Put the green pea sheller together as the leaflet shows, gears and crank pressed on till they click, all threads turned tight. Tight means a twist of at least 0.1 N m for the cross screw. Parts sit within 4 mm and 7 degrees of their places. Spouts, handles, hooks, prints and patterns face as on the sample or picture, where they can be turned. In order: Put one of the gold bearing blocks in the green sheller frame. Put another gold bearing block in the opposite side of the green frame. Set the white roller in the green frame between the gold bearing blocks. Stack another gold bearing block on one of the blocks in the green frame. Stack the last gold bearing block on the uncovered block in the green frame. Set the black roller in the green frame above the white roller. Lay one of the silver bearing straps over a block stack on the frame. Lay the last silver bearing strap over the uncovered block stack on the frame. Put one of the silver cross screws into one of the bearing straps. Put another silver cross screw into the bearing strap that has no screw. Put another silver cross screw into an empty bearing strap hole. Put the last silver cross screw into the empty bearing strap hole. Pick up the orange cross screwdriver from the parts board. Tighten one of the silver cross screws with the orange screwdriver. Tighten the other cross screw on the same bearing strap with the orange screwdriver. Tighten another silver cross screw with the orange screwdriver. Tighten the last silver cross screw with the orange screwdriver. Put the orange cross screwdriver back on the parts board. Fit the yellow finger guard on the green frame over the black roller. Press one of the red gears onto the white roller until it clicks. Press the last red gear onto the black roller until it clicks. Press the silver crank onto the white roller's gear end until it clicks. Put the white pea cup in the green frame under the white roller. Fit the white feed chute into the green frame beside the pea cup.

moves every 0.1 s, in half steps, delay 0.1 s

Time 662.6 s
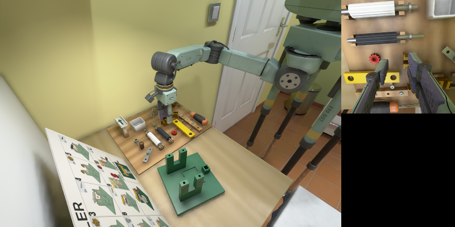C538 R493615389500600500444500583034e552567457

R491500527
R494500518
hold
hold
hold
R500510500502498501496
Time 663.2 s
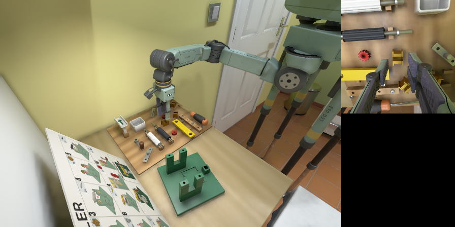C538 R492615393500600500444500583034e553567458

R500522500
R498528499
R498528499
R500524500
R502520501
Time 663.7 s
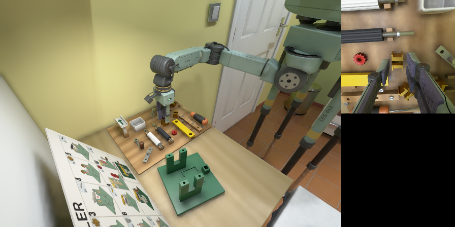C538 R492621393500600500443499582030e553570459

R500512500
R500504500
R500500500
R500500500500500500470
hold
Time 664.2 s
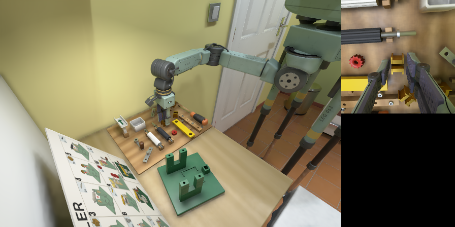C538 R492623393500600500443499582029e553571459

hold
hold
hold
hold
hold
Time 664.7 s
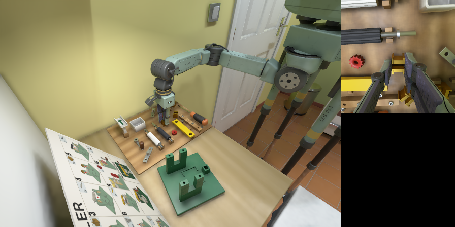C538 R492623393500600500443499582022e553571459

hold
R500482500
R500460496
R504440481
R508432463500504500500
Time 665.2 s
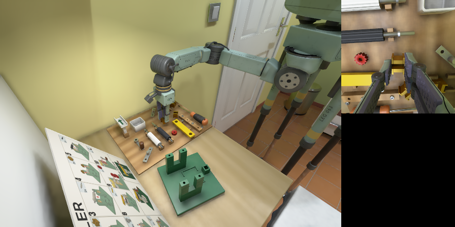C538 R492613391499600500443500582021e553567458

R512440437500506500500
R513454419501508498500e478450447
R516462410500508500500e476454442
R516464410500508500500e477468440
R516466410498508499500
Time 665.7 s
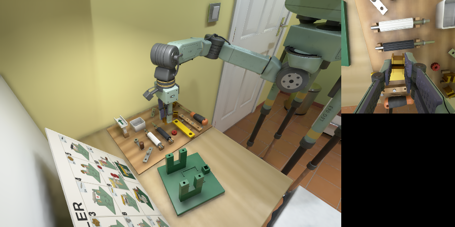C538 R496602370500600501449499586021e546556443

R516468410500508500500
R518466408499508502500
R516466410499508502500
R516466410498510499500
R515470411500508500500
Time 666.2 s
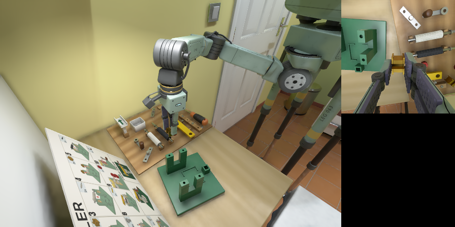C538 R501592342500600500457500590021e541550423

R514488425499506502500
R512506440499506502500
R506524466
R501532487
R499522497
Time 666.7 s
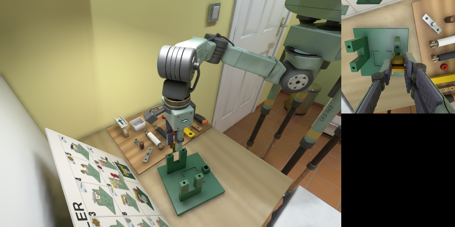C538 R503596331500600501460499592021e540550412

hold
hold
hold
R502502501
R503504499
R503508499
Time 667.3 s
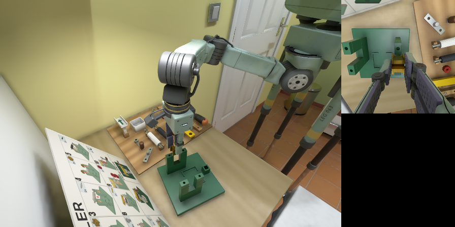C538 R503597331500600500460500592021e540551413

R500510500
R500510500
R500510500
R500510500
R500510500
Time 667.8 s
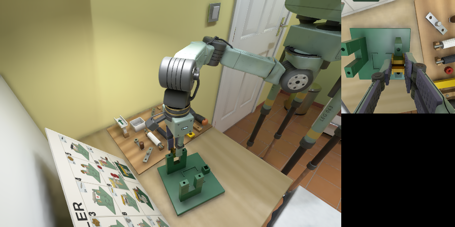C538 R503600331500600500460500592021e539552413

R500510500
R499512502
R499512502
R500510500
R501510498
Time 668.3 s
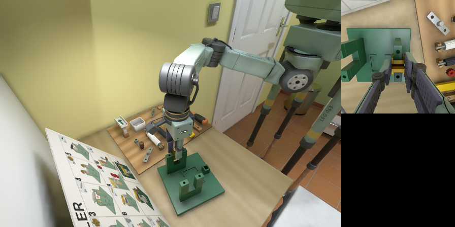C538 R503603331500600500460500592021e539554413

R500510500
R500510500
R500510500
R500510500
R500512500
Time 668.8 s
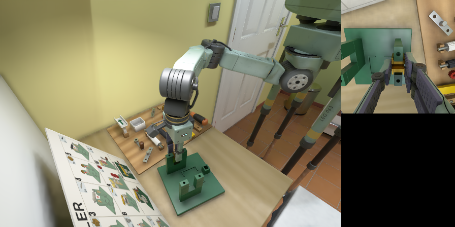C538 R503606331500600500460500592021e539555414

R500512500
R500510500
R500510500
R499510502
R499512502
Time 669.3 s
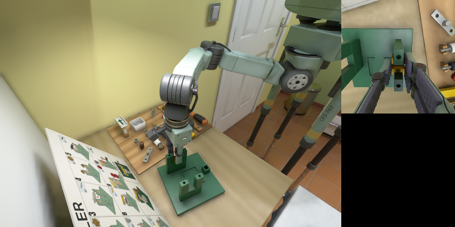C538 R503609331500600500460500592021e538557414

R500510500
R500508500
hold
hold
R501500498500500500512
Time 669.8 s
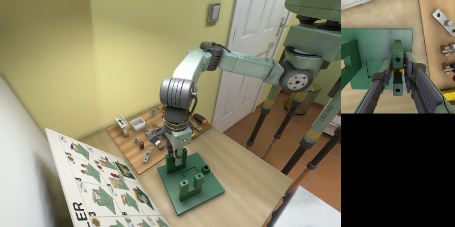C538 R503611332500600500460500592021e538557414

hold
hold
hold
hold
hold
R500480500
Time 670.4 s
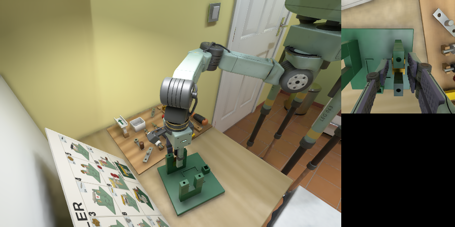C538 R503611331500600500460500592034e538557414

R501458503500500500496
R500432507500498500500
R499422518501496498500
R498446550500490500500
R498482585500482500500
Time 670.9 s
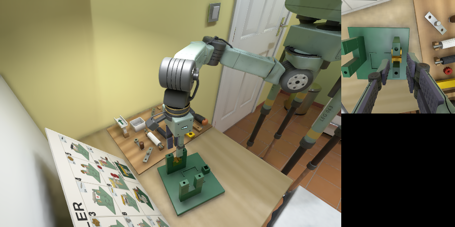C538 R503596334500600500457500590030e541550417

R499504604501478498500
R499512604501478498500e519518593
R499514604500478500500e523522590
R499514604500478500500
R500512602501478498500
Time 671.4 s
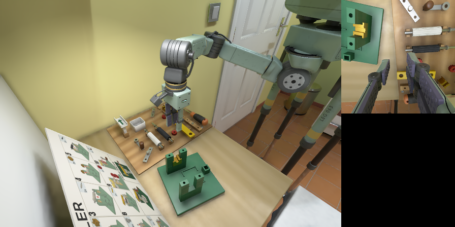C538 R503598363499600500440500580030e547554443

R500512602501478498500
R500512602501478498500e543500572
R499512604501478498500e551488570
R499512604500478500500e550496565
R498512601500480500500e549512562
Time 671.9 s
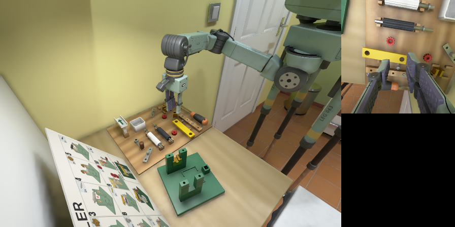C538 R503601391500600500424500565030e560555463

R497512603501480498500e546518555
R498512601501478498500
R498512606502478501500
R500514602502478501500
R500526579501482498500
